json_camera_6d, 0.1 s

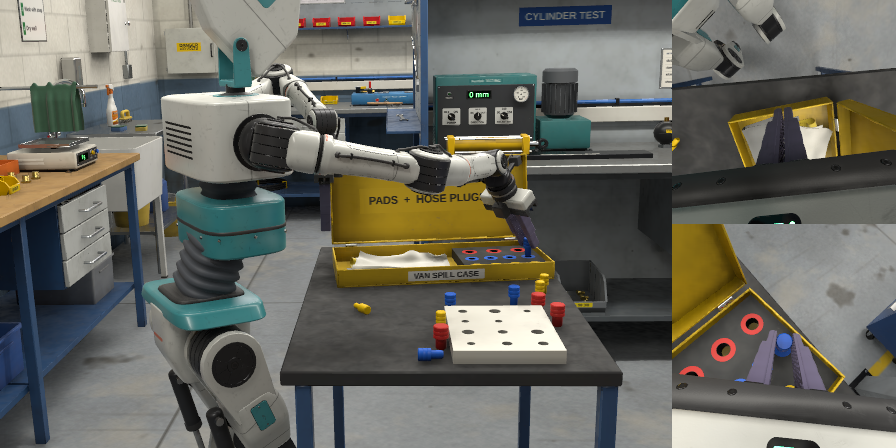R 480 43 2034, 46 71 53, 64 15 -75, 22. L -25 4 2017, 3 98 22, 1 -22 98, 3. Base. Camera 576, -3 -97 -22
{"right": {"position": [0.480, 0.043, 2.034], "rotation": [0.614, -0.691, 0.382, 0.639, 0.150, -0.754], "gripper": 0.022}, "left": {"position": [-0.025, 0.004, 2.017], "rotation": [-1.000, 0.025, 0.011, 0.005, -0.219, 0.976], "gripper": 0.003}, "base": [0.000, 0.000, 0.000]}

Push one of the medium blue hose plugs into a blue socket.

{"right": {"position": [0.480, 0.046, 2.035], "rotation": [0.613, -0.691, 0.382, 0.639, 0.150, -0.754], "gripper": 0.000}, "left": {"position": [-0.025, 0.004, 2.017], "rotation": [-1.000, 0.025, 0.011, 0.005, -0.220, 0.976], "gripper": 0.006}, "base": [0.000, 0.000, 0.000]}
